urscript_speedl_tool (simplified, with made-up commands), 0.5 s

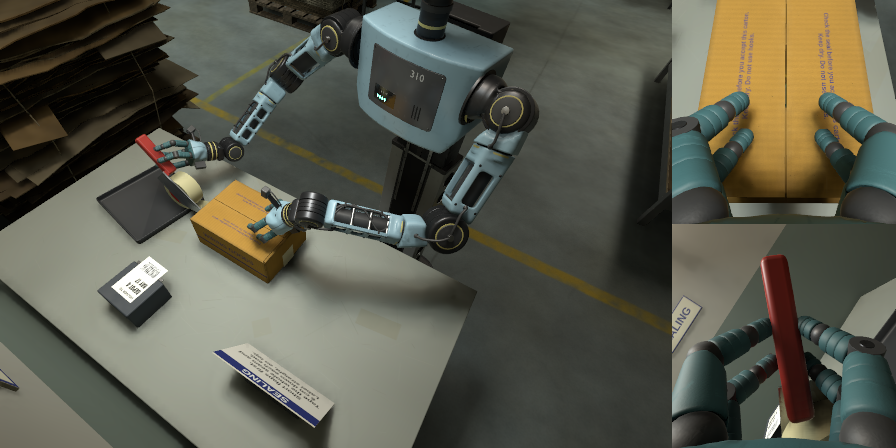R -493 741 810, -82 -28 -51, -46 84 29, 15, tips 18 -14 130, 19 17 131, -19 20 132, -19 -11 129. L -162 772 597, -60 71 38, 53 0 85, 55, tips 19 36 131, 19 -36 131, -19 -36 132, -19 37 132. Base. Camera 914, 3 79 61, 100 -4 0

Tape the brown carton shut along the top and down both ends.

right: speedl(in_tool([0.045, 0.009, 0.027, -0.22, -0.01, 0.37]), a=5)
right: rq_move(254)
right: set_thumb([0.000, 0.000, 0.000])
right: set_index([0.000, 0.000, 0.000])
right: set_middle([0.000, 0.000, 0.000])
right: set_ring([0.000, -0.003, 0.002])
left: speedl(in_tool([0.000, 0.000, 0.001, 0.00, 0.00, 0.00]), a=5)
left: rq_move(127)
left: set_thumb([0.000, 0.000, 0.000])
left: set_index([0.000, 0.000, 0.000])
left: set_middle([0.000, 0.000, 0.000])
left: set_ring([0.000, -0.001, -0.002])
set_base([0.000, 0.000, 0.000])
